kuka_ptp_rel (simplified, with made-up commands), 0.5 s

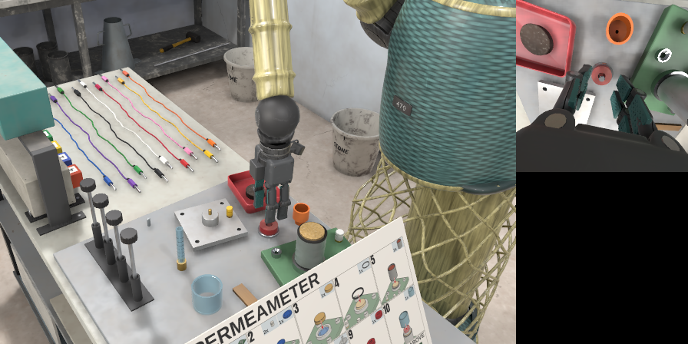R joints 136 4 34 123 -55 -31 78, 558 15 90, 1 0 -100, 7 100 0, 45. Torso joints 618. Base. Camera 1047 772 840, -41 -69 -59, -87 49 4

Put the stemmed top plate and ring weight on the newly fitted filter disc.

PTP_REL {A1 -1.80, A2 -2.65, A3 -2.29, A4 -0.26, A5 -1.59, A6 3.73, A7 1.57}
GRIP(24.9)
